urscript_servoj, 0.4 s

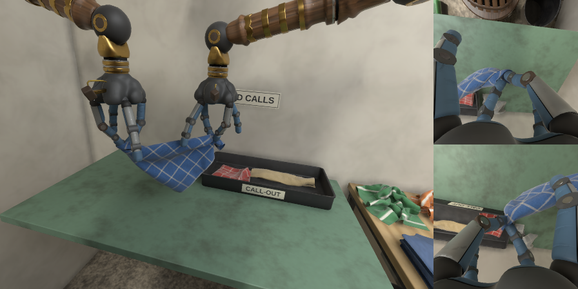R joints 28 92 -106 110 86 -74 25, 595 -29 260, 0 0 -100, 54 84 0, 0, tips 0 -9 179, 116 0 177, 0 11 179, -116 0 177. L joints 52 98 -113 140 77 -70 51, 435 187 263, 0 0 -100, -79 62 0, 0, tips 0 9 179, 116 0 177, 0 -11 179, -116 0 177. Torso joints 478. Base. Camera -42 -196 485, 90 22 -36, 26 -96 6
servoj([0.4913, 1.6018, -1.8486, 1.9167, 1.5027, -1.2981, 0.4298]) # right
rq_move(254) # right
set_thumb([0.000, -0.009, 0.179]) # right
set_index([0.116, 0.000, 0.177]) # right
set_middle([0.000, 0.011, 0.179]) # right
set_ring([-0.116, 0.000, 0.177]) # right
servoj([0.9070, 1.7071, -1.9705, 2.4499, 1.3432, -1.2157, 0.8931]) # left
rq_move(255) # left
set_thumb([0.000, 0.009, 0.179]) # left
set_index([0.116, 0.000, 0.177]) # left
set_middle([0.000, -0.011, 0.179]) # left
set_ring([-0.116, 0.000, 0.177]) # left
set_torso([0.478])
set_base([0.000, 0.000, 0.0000])

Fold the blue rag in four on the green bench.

servoj([0.4854, 1.6281, -1.8327, 1.8613, 1.5463, -1.2997, 0.1966]) # right
rq_move(255) # right
set_thumb([0.000, 0.004, 0.171]) # right
set_middle([0.000, -0.006, 0.168]) # right
servoj([0.7860, 1.7265, -1.9348, 2.4718, 1.3759, -1.2278, 0.7633]) # left
set_thumb([0.000, -0.003, 0.172]) # left
set_middle([0.000, 0.006, 0.169]) # left
set_ring([-0.115, 0.000, 0.177]) # left
set_base([0.000, 0.000, 0.0004])
